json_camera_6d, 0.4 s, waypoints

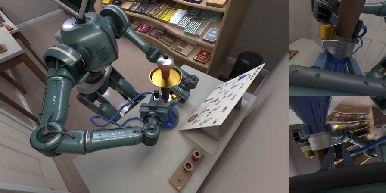R 54 5 631, 17 -60 78, -98 -5 18, 23. L 101 37 684, -76 56 -33, -64 -55 54, 48. Base. Camera 722, -11 -63 -77
{"right": {"position": [0.054, 0.005, 0.631], "rotation": [0.070, 0.801, 0.595, -0.983, -0.045, 0.177], "gripper": 0.023}, "left": {"position": [0.101, 0.037, 0.684], "rotation": [-0.114, -0.621, -0.776, -0.639, -0.552, 0.536], "gripper": 0.048}, "base": [0.000, 0.000, 0.000]}

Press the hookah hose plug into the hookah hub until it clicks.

{"right": {"position": [0.050, 0.019, 0.612], "rotation": [0.070, 0.800, 0.595, -0.983, -0.046, 0.178], "gripper": 0.023}, "left": {"position": [0.101, 0.037, 0.683], "rotation": [-0.114, -0.621, -0.776, -0.640, -0.551, 0.535], "gripper": 0.038}, "base": [0.000, 0.000, 0.000]}
